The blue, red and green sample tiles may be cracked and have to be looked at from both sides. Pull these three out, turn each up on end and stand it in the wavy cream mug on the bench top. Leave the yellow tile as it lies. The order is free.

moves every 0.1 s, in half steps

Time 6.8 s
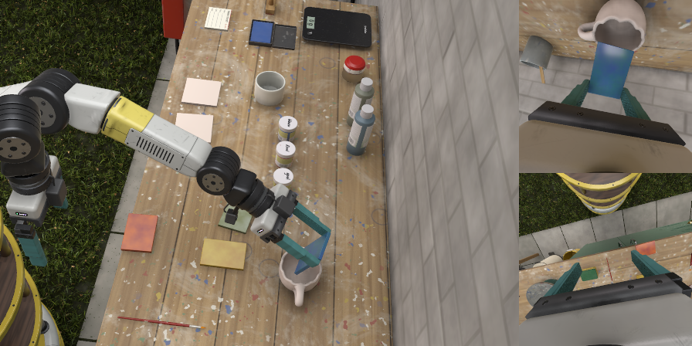C552 R424736396500600500511500599110e337663378 L552770413581549468536500593069e413717459

L513498492499500491500
hold
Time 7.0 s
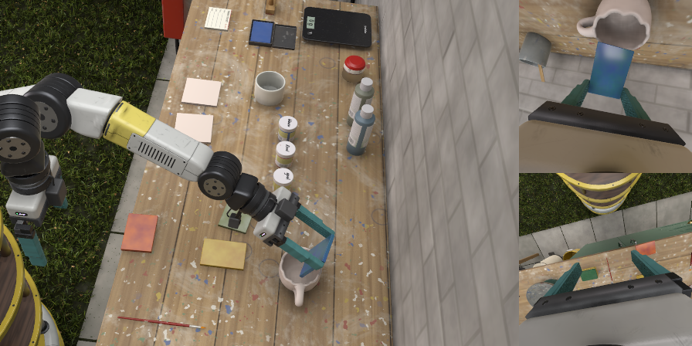C552 R423736396500600500511500599110e337663378 L554770412582547468536500593069e414720458

hold
hold
L498508499
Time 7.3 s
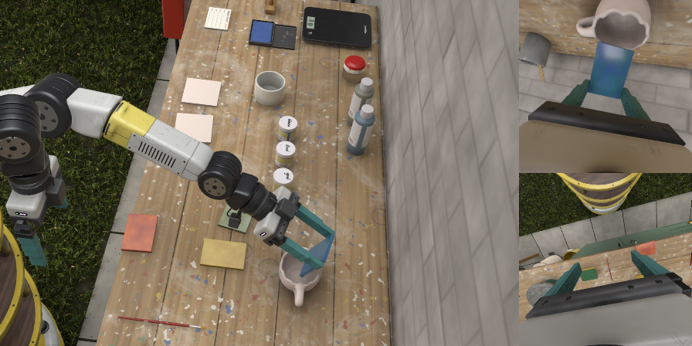C552 R423736396500600500511500599110e337663378 L554771412582547468536500593069e414720459

L500520500501500503500
L499534502504500508500
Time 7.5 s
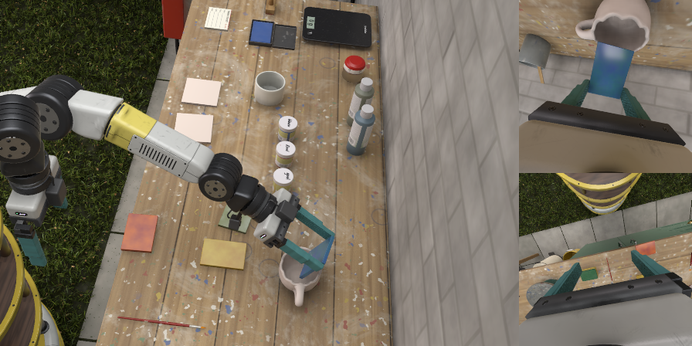C552 R423736396500600500511500599110e337663378 L554773412582548468536500593069e415721458

L497542503505500510500
L496540501503500509500
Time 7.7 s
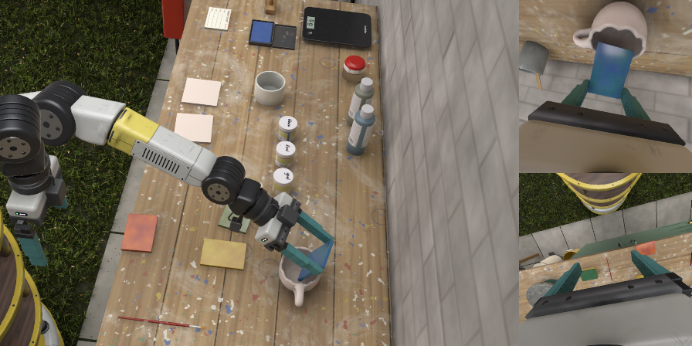C552 R423736396500600500511500599110e337663378 L554778412580552469536499593069e416724457

L496534501503500509500
L495524503503500509500
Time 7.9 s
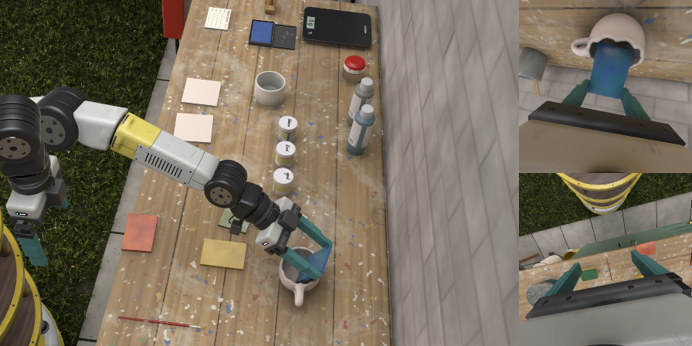C552 R423736396500600500511500599110e337663378 L554782412578555470536500593069e417727456

L493520502
L495514503501500503500
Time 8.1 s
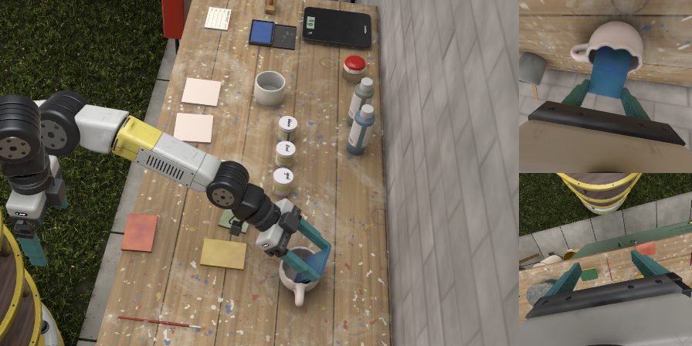C552 R423736396500600500511500599110e337663378 L553784412576557470536500593069e417729456

L495510503501500503500
L495508503
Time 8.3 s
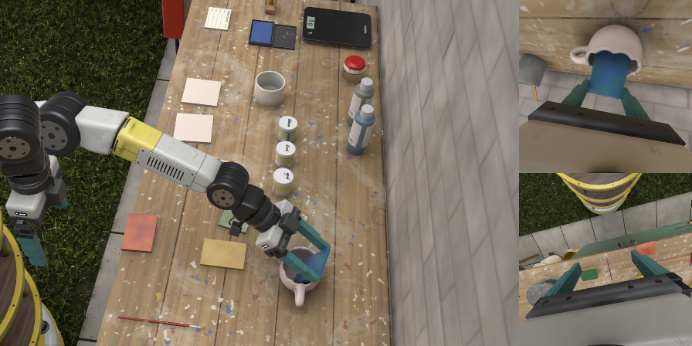C552 R423736396500600500511500599110e337663378 L553785412576558470536500593069e418729455

hold
hold
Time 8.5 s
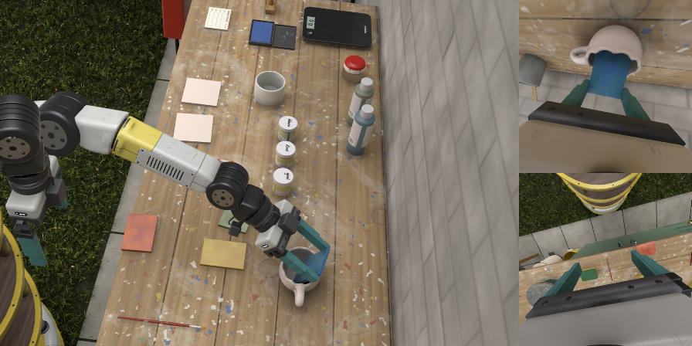C552 R423736396500600500511500599110e337663378 L553785412576558470536500593069e418729456

L497506501
hold
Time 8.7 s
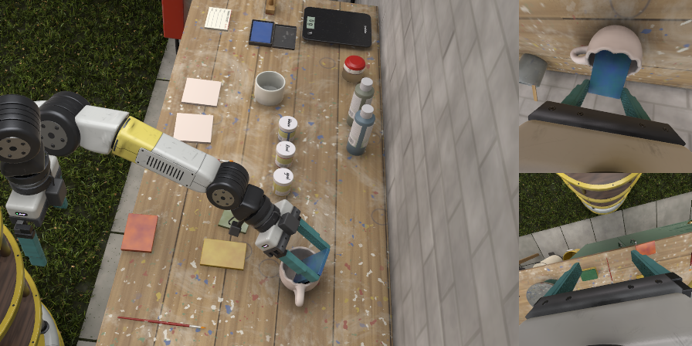C552 R423736396500600500511500599110e337663378 L553785412576558470536500593069e418729456

L497506501502500501519
hold
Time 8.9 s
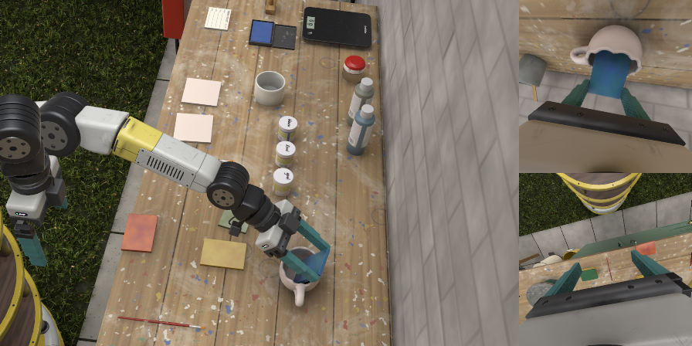C552 R423736396500600500511500599110e337663378 L553785412576558470536500593069e418730455

hold
hold
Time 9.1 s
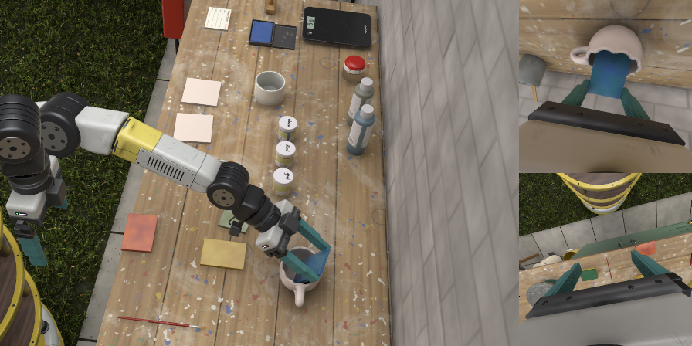C552 R423736396500600500511500599110e337663378 L553785412576559470536500593069e418730455

hold
L497502501
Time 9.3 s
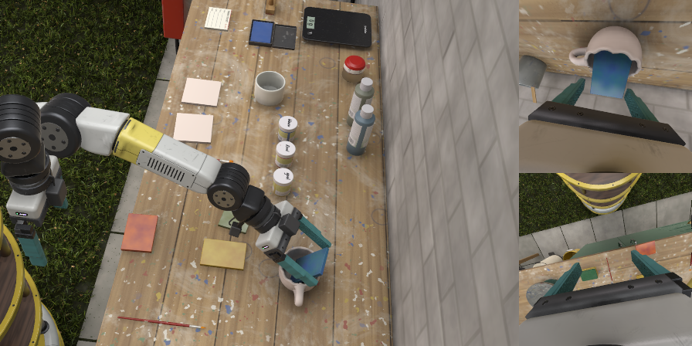C552 R424737396500600500511500599110e337663378 L553786412575559471536500593088e418730455

hold
hold
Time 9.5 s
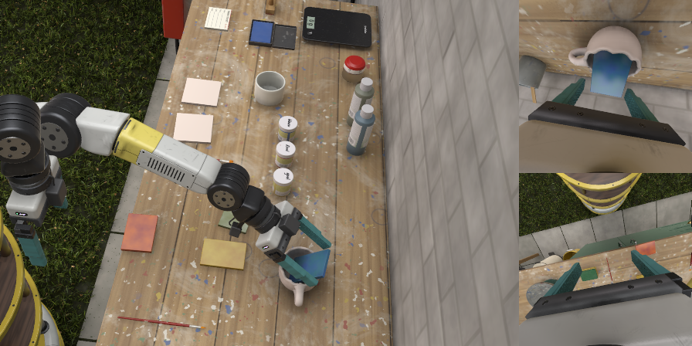C552 R423736396500600500511500599110e337663378 L553786412575559471536500593088e418730455

hold
hold
L488492505502500501500
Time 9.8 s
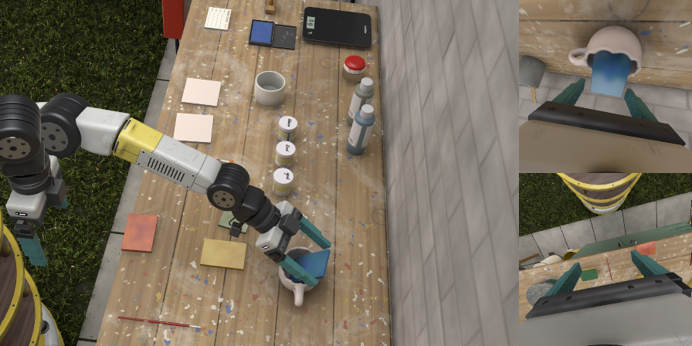C552 R423736396500600500511500599110e337663378 L553786412575559471536500593088e418730455

L478488510506502502500
L468484515514508502500
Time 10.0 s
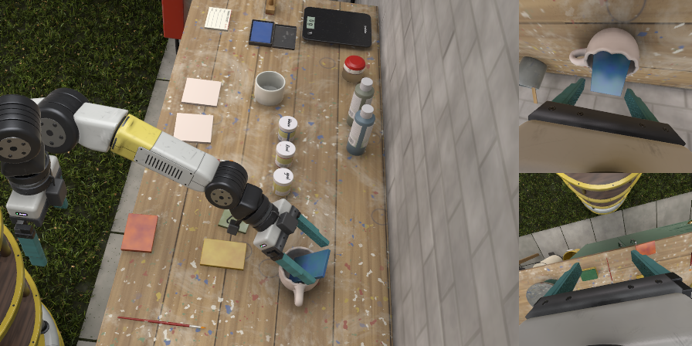C552 R423736396500600500511500599110e337663378 L551785413575560471537498593088e417726456

L462484521523510506500
L461486523529512507500
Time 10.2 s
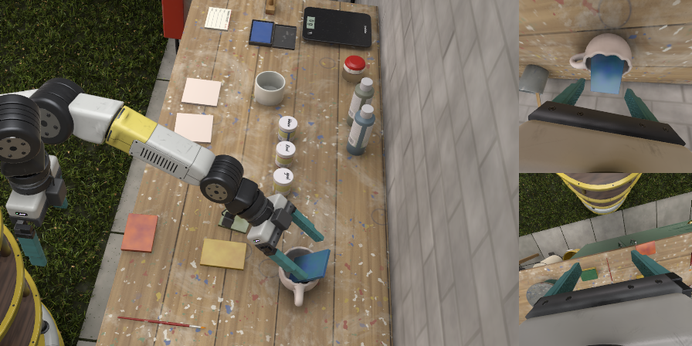C552 R423736396500600500511500599110e337663378 L547783416573563474541491591088e415720457

L462490521531516508500
L463494524531518508500
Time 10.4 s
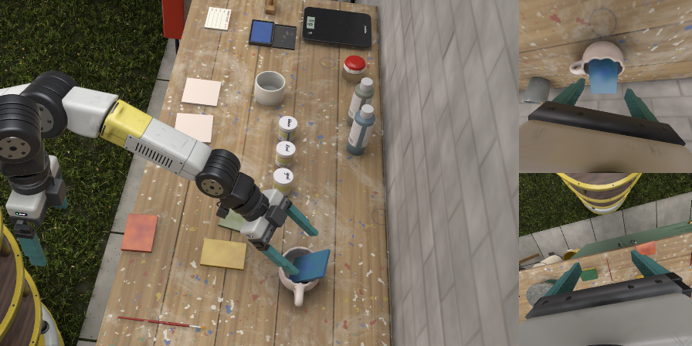C552 R423736396500600500511500599110e337663378 L543782418569568477547481587088e413717457

L464496528531518508500
L462498527530518510500
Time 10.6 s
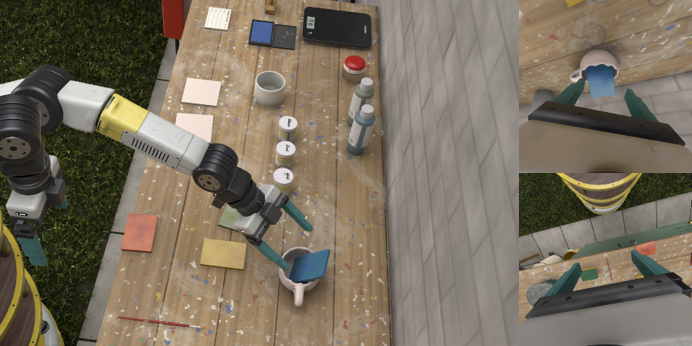C552 R423736396500600500511500599110e337663378 L540782421566573481553473580088e411713457

L464498528528518511500
L463502530528518511500
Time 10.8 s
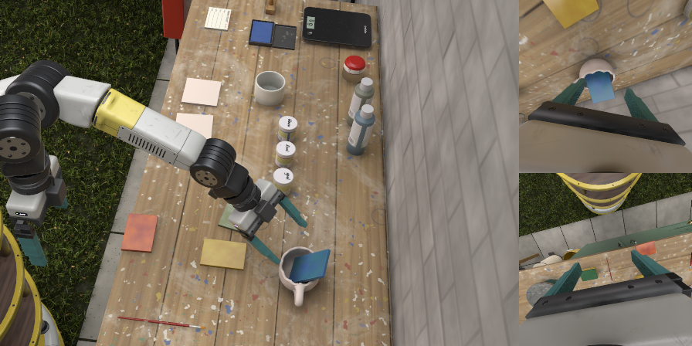C552 R423736396500600500511500599110e337663378 L536782424561577485560467573088e410711458

L462504532528520511500
L463504530527520513500
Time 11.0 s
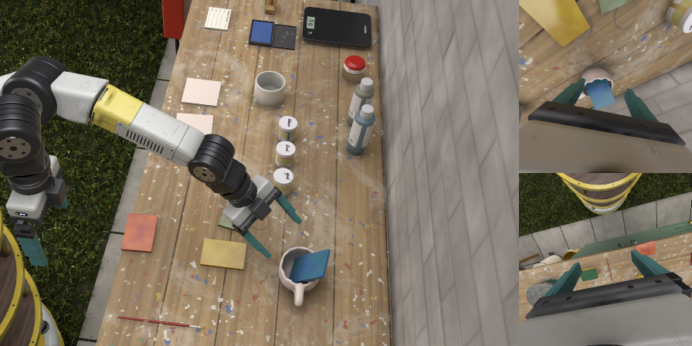C552 R423736396500600500511500599110e337663378 L532783427557581489567462564088e409709459

L462508532527520513500
L463508530525522512500
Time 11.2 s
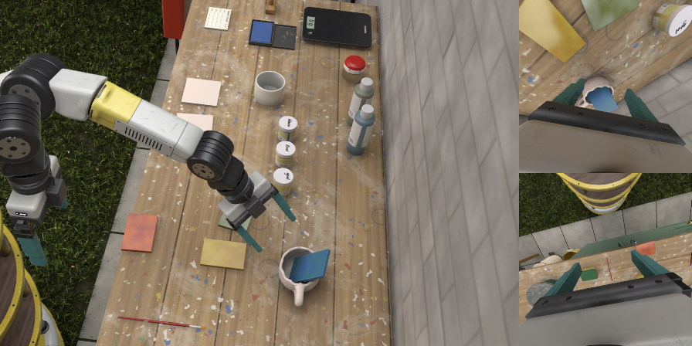C552 R423736396500600500511500599110e337663378 L528784431552585493573459554088e409708459

L465508531525522514500
L465510529524522516500
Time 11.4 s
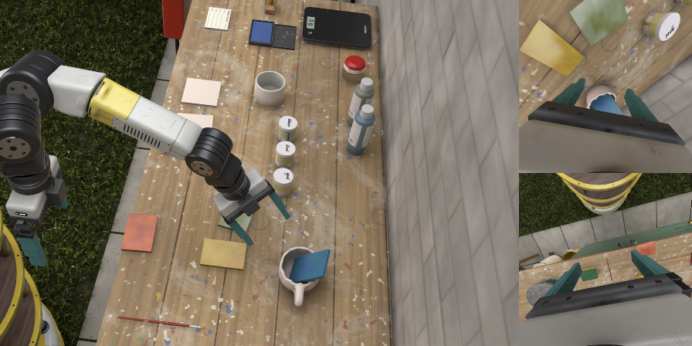C552 R423736396500600500511500599110e337663378 L524785434547588497580458543088e408707460

L465512529522522516500
L468514527522522516500
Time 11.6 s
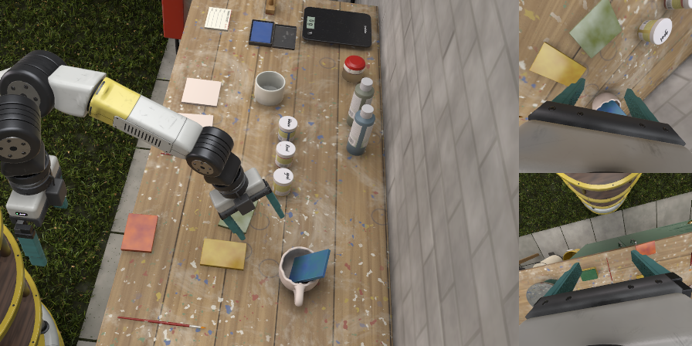C552 R423736396500600500511500599110e337663378 L521786438542591501586460533088e408708460

L468514527522524516500
L470516526522524518500
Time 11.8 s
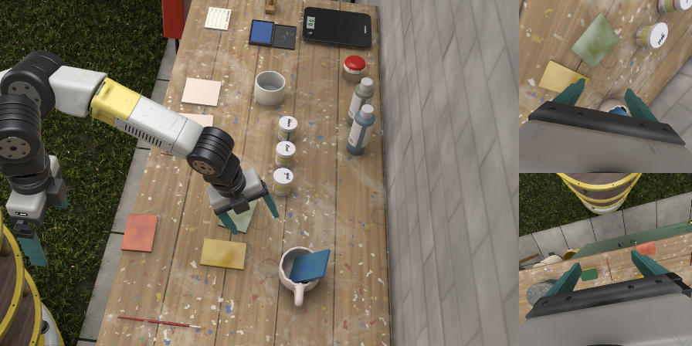C552 R423736396500600500511500599110e337663378 L517788440536593505591463521088e409708460

L470514526519524519500
L474516523519524519500
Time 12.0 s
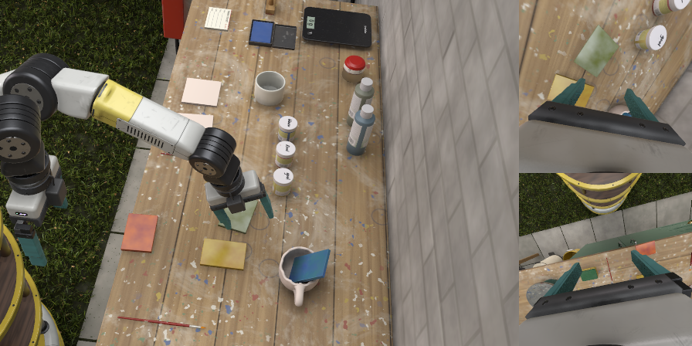C552 R423736396500600500511500599110e337663378 L514790443530595509595469509088e410710460

L475516524519524519500
L477518520517524520500
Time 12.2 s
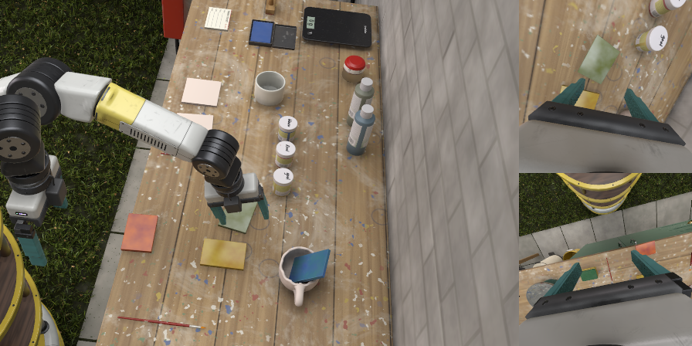C552 R423736396500600500511500599110e337663378 L512792446524596514597476498088e411712460

L479518518515524520500
L480518515515526520500
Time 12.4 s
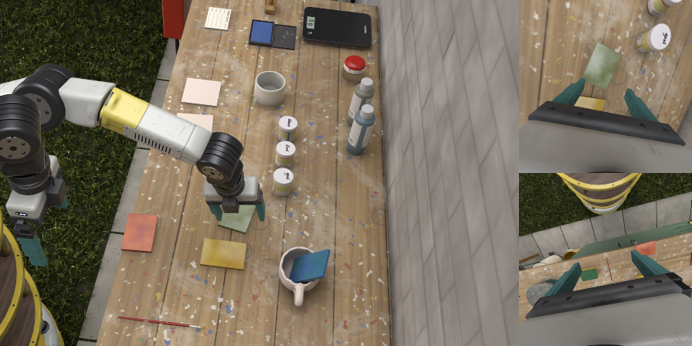C552 R423736396500600500511500599110e337663378 L510794448518597517598484488088e413716459

L482518511515524520500
L487522508511520516500
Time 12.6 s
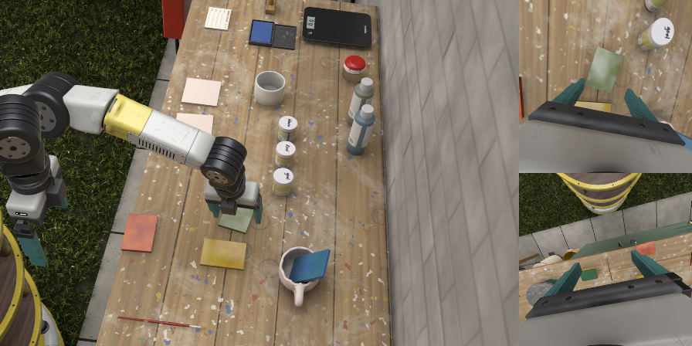C552 R423736396500600500511500599110e337663378 L508796449513597521597492477088e414720457

L491524508508514513500
L492522504506508508500
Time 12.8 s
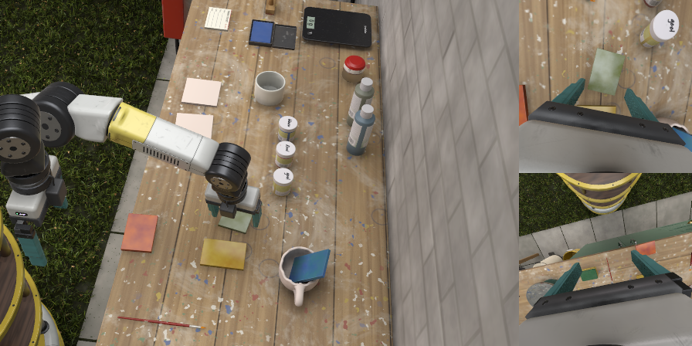C552 R423736396500600500511500599110e337663378 L508799450509597523596498471088e416725456

L496516501
L496506501
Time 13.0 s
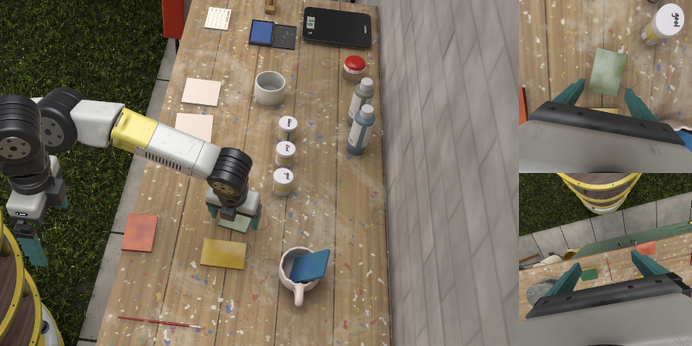C552 R423736396500600500511500599110e337663378 L507801450508597525595500470088e417726455

L496502501
hold
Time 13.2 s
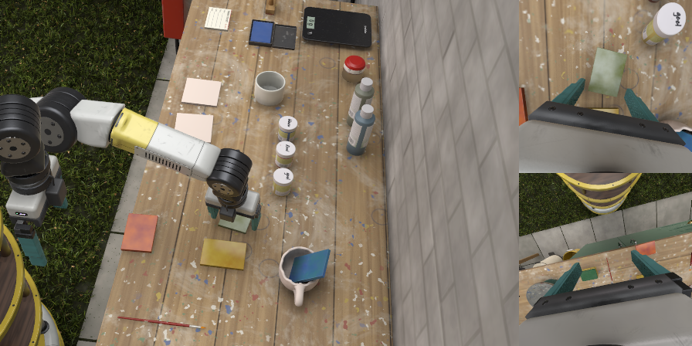C552 R423736396500600500511500599110e337663378 L507802450508597525595500470088e417726455

hold
L496508501500502500500
L495518503
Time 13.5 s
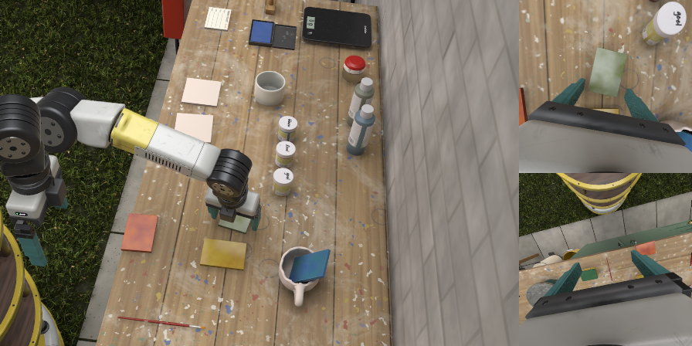C552 R423736396500600500511500599110e337663378 L507802450508597525595500470088e417726455

L494522504
L495518503
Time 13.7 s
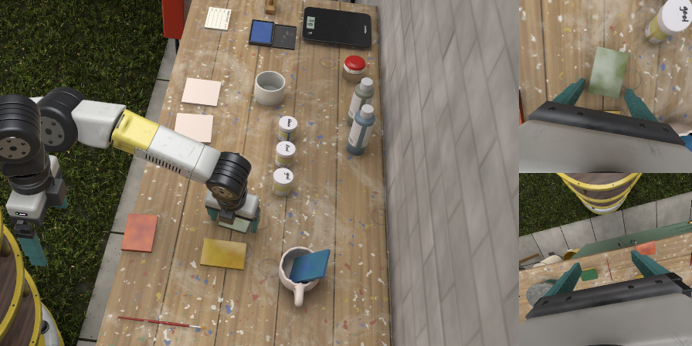C552 R423736396500600500511500599110e337663378 L507804450508597525595500469088e417726456

L496510501
hold
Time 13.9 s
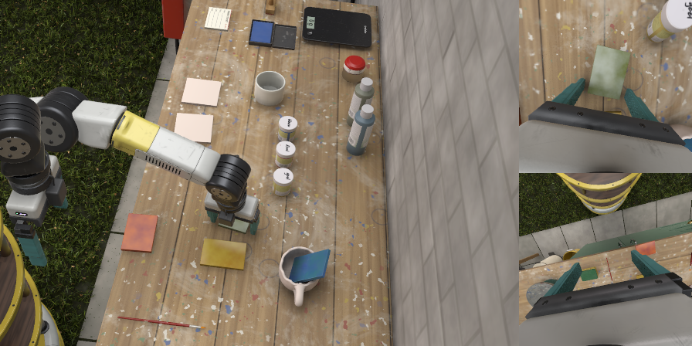C552 R423736396500600500511500599110e337663378 L507806450508597525595500469088e417727456

hold
L496500501500500500472
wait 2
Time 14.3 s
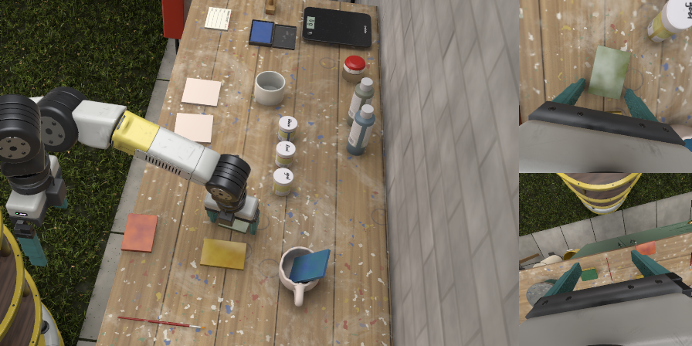C552 R423736396500600500511500599110e337663378 L507806450508597525595500469088e417727456

hold
hold
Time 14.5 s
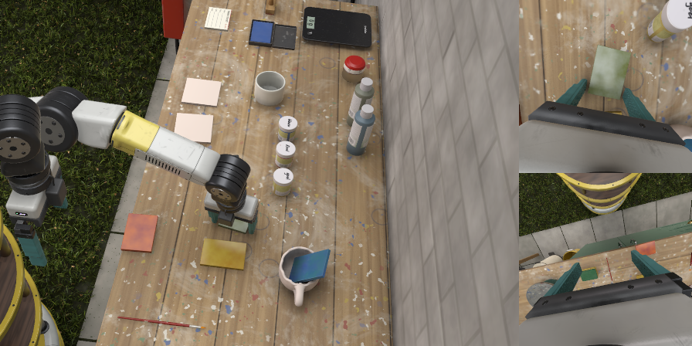C552 R423736396500600500511500599110e337663378 L507806450508597525595500469070e417726456

hold
hold
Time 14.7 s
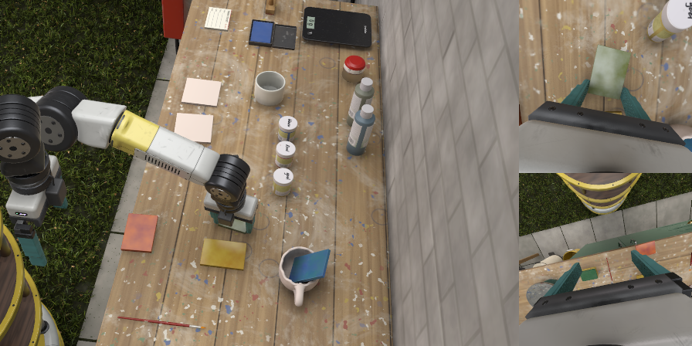C552 R423736396500600500511500599110e337663378 L507806450508597525595500469069e417726456

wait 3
L500492500
L500482500499498497500
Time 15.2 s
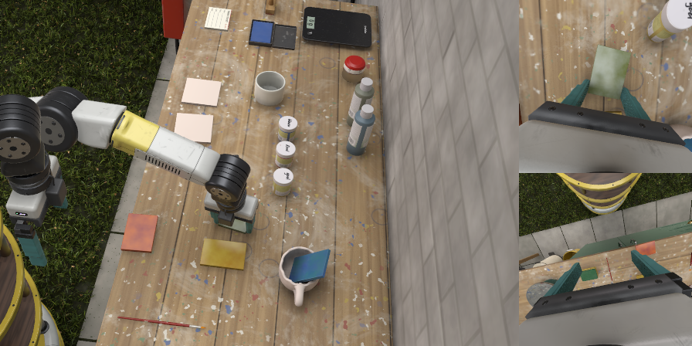C552 R423736396500600500511500599110e337663378 L507806450508597525595500469069e417727456

L503468497495492490500
L506456494492486485500
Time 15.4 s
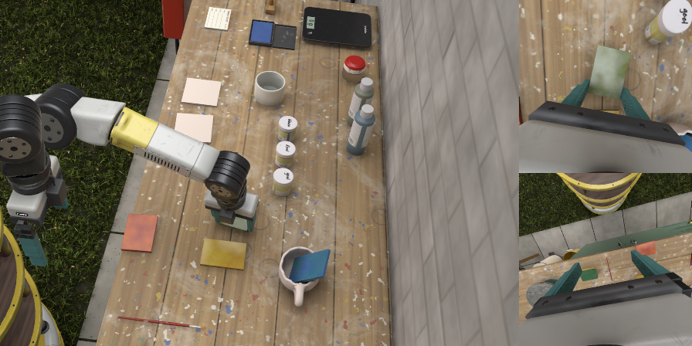C552 R424736396500600500511500599110e337663378 L508803450510597523596496472069e416723457

L512452489491480482500
L518456485488478479500
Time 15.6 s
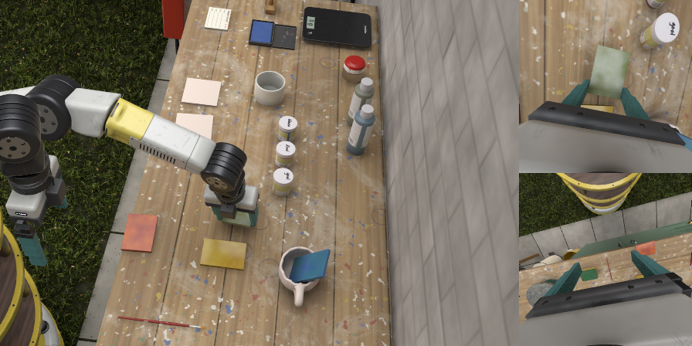C552 R423736396500600500511500599110e337663378 L509798449515597521597489480069e414719458

L519460481487476477500
L518460478486476479500
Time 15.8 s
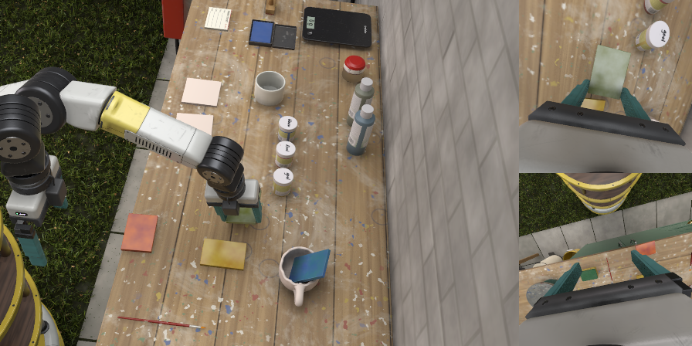C552 R423736396500600500511500599110e337663378 L512794447522596517597480490069e412715458

L519460475484478478500
L521462473484478478500
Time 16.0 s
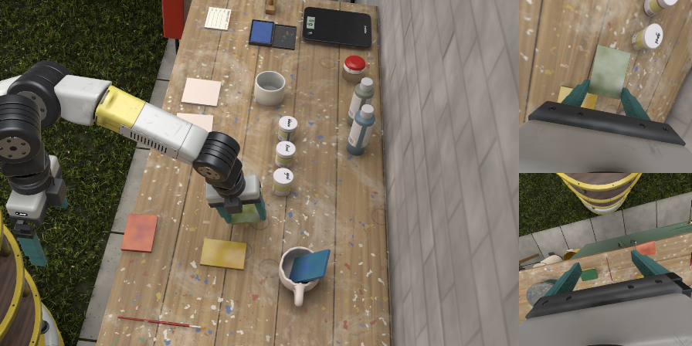C552 R423736396500600500511500599110e337663378 L514790444528595514596471500069e410711459

L520464471483476480500
L521464469482476479500
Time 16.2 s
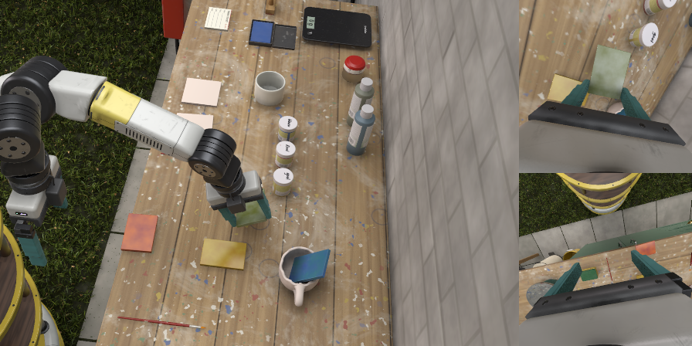C552 R423736396500600500511500599110e337663378 L517786441534593511593464511069e409709458

L521466467481478481500
L522466465481480481500
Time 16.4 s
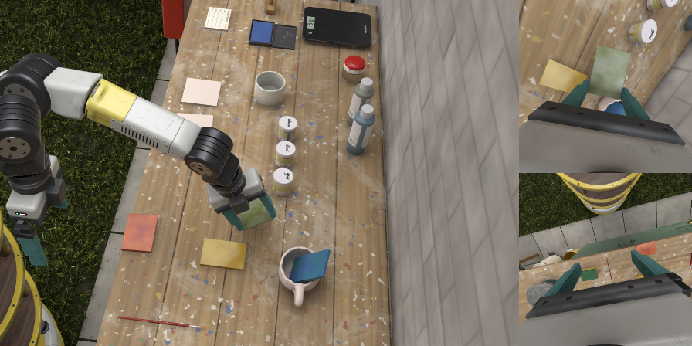C552 R423736396500600500511500599110e337663378 L519782437540591507589459522069e408707457

L522468465479478481500
L521470467478478482500
